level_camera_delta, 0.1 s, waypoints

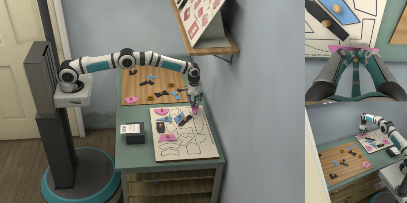R 263 1260 1653, 9 100 -1, 74 -6 67, 10, tips 0 -13 146, 11 -4 146, 7 11 146, -9 11 146, -14 -4 147. Base. Camera 1353, 0 60 80, 100 1 0

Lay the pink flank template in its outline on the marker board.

R500500498500501500490t500513493i482506488m490485489r510486489l519506488 B504446499
